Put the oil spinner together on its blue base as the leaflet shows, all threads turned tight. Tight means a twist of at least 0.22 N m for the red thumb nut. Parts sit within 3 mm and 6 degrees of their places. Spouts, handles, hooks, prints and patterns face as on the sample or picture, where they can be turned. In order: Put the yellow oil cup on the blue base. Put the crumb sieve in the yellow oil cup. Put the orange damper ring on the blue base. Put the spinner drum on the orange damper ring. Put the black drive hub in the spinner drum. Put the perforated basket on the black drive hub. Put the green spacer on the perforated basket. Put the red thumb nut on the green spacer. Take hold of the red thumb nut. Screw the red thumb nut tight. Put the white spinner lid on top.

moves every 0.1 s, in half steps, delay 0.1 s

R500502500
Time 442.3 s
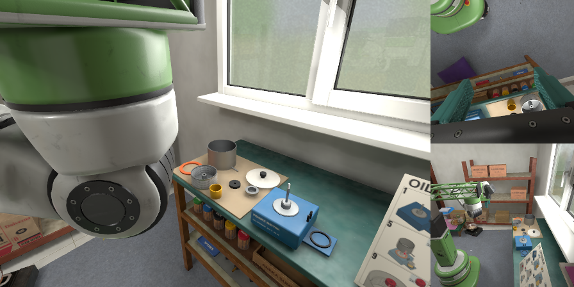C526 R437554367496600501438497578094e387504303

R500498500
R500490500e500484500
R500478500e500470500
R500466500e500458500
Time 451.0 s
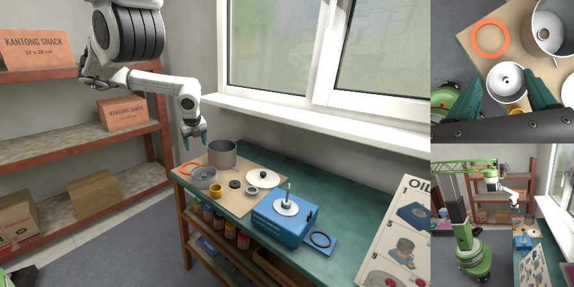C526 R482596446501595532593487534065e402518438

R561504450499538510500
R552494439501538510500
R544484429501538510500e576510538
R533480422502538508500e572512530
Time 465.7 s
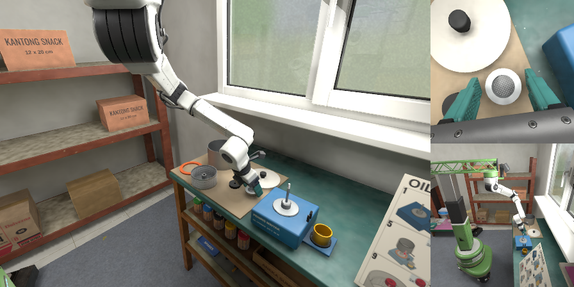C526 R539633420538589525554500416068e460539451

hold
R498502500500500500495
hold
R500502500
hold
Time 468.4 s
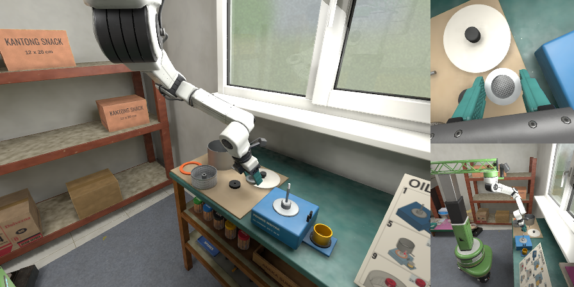C526 R539619420538589524554500416053e459531455

R535434474500520502500
R552432461500528502500
R565436450500536502500e573452508
R569442444502538502500e578454503
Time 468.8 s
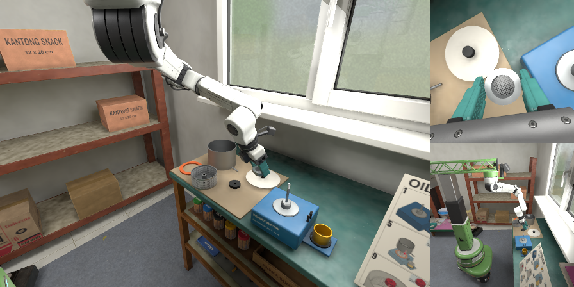C526 R546605415541589519541501409053e467522458

R571448442502538500500
R568456436500538500500
R564464430500538500500
R558478424500538498500
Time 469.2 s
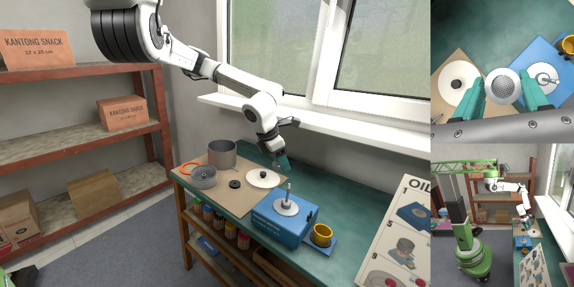C526 R561594403544590508514502401053e485513458

R551492419500538498500
R541508413500538500500
R531520410500538500500
R523532407498536500500
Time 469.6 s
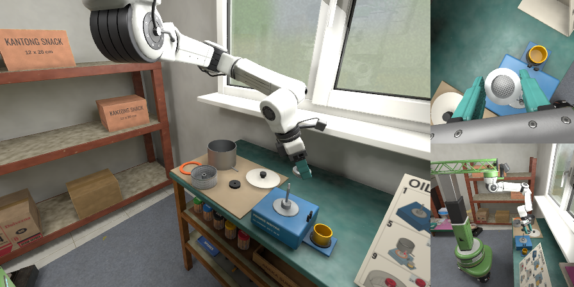C526 R572591385544590496486502401053e501510452

R519540409496534500500
R516554427496526500500
R509566451498516498500
R504560474
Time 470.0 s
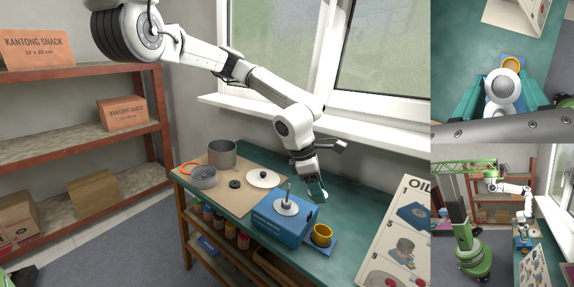C526 R576600367542589484463500407053e514515443

R501544490
R500522500500500500500
hold
hold
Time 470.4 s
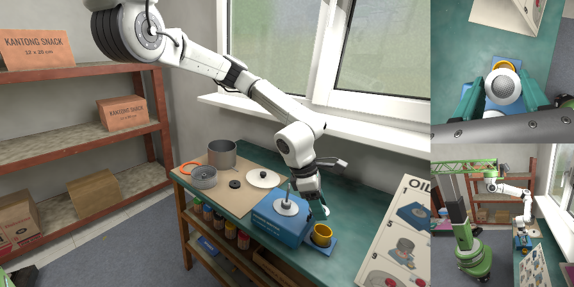C526 R577609364542589482460500408053e515522439

R500502500
R502502500
R512502495500506500500
R523506491500512500500
R523526489500514502500
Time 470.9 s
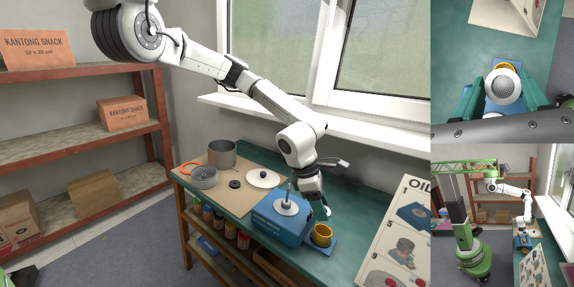C526 R579609363541589481457501410053e516521439

R517546489500512502500
R512556493500508500500
R506554498
R502540498
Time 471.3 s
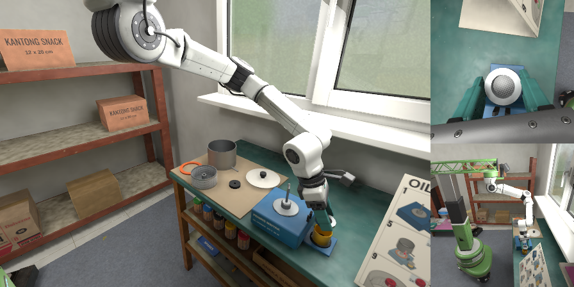C526 R582618362539589478451500413053e520523434

R500524500
R500516500
R498514500
R500514500
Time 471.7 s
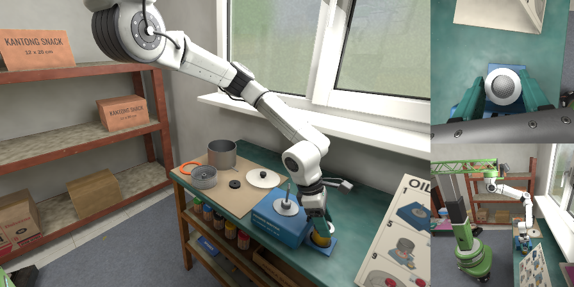C526 R582623361539589478451500413053e520527433

R500514500e496510498
R500510500
hold
hold
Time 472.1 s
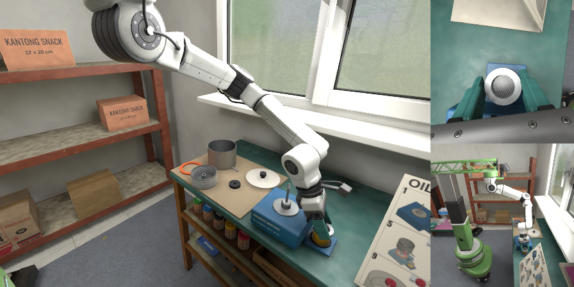C526 R582625361539589478451500413053e520529432

R500504500500500500512
hold
hold
hold
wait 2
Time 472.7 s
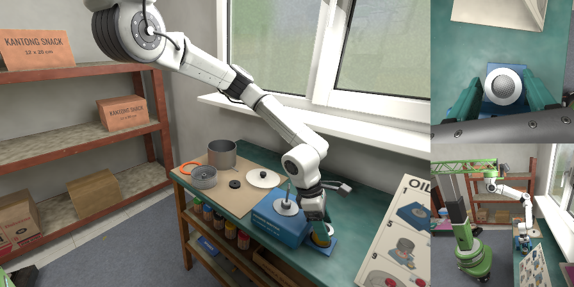C526 R582626362539589478451500413065e519529432

hold
hold
Re490508505
Re472532508
Re458548506
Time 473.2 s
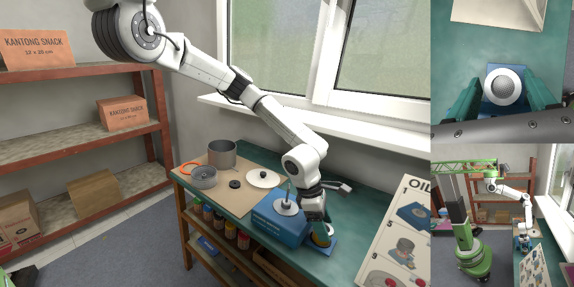C526 R582626361539589478451500413065e519530432

Re454554503
Re454556499
Re454556495
Re457548491
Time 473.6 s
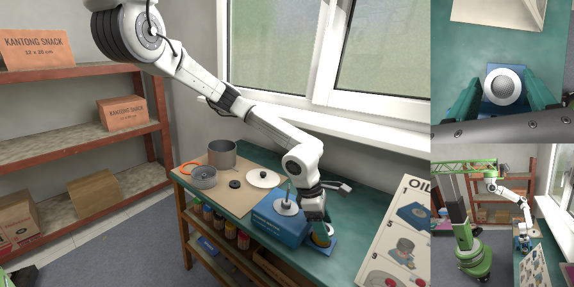C526 R582626361539589478451500413065e510542432

hold
hold
hold
hold
R498482498e511480511
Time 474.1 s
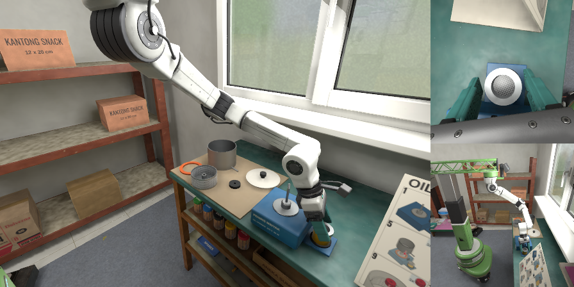C526 R582626361539589478451500413065e504548431

R498460502e523452523
R501436516500496502500e534422534
R502422532502490506500e524420539
R498424560504480506500e496436542
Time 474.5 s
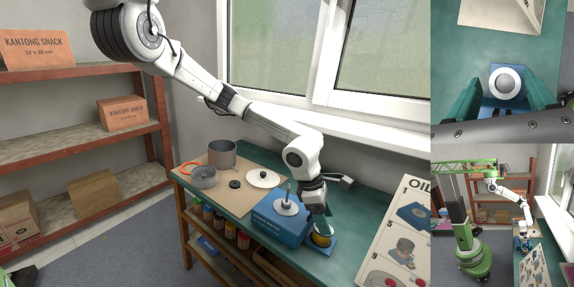C526 R582617363539589479452500412065e508539435

R493434587506470504495
R484448601508464502500
R474462606510462501500
R462474606510462499495
